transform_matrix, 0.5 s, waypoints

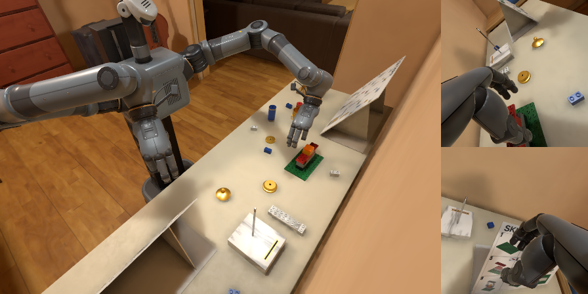R 514 -224 1066, 1 0 -100, 91 -40 1, 44, tips 17 17 123, 26 77 124, 6 77 125, -13 40 66. L 608 269 891, 1 0 -100, -25 97 -1, 68, tips 17 -4 124, 27 -90 125, 6 -88 125, -13 -40 67. Base. Camera 903 -375 1512, -54 46 -70, 69 72 -6
right matrix: 0.404 0.915 0.009 0.514 0.915 -0.404 0.002 -0.224 0.005 0.008 -1.000 1.066; gripper: 0.044; thumb: 0.017 0.017 0.123; index: 0.026 0.077 0.124; middle: 0.006 0.077 0.125; ring: -0.013 0.040 0.066
left matrix: -0.969 -0.246 0.007 0.608 -0.246 0.969 -0.003 0.269 -0.006 -0.005 -1.000 0.891; gripper: 0.068; thumb: 0.017 -0.004 0.124; index: 0.027 -0.090 0.125; middle: 0.006 -0.088 0.125; ring: -0.013 -0.040 0.067
base: 0.000 0.000 0.000

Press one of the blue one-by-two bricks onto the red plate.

right matrix: 0.404 0.915 0.010 0.514 0.915 -0.404 0.002 -0.225 0.006 0.009 -1.000 1.066; thumb: 0.017 0.016 0.123; index: 0.027 0.077 0.124; middle: 0.006 0.078 0.124; ring: -0.013 0.041 0.066
left matrix: -0.975 -0.221 0.002 0.515 -0.221 0.975 -0.034 0.240 0.005 -0.034 -0.999 0.849; gripper: 0.034; thumb: 0.017 -0.023 0.124; index: 0.026 -0.074 0.125; middle: 0.006 -0.071 0.125
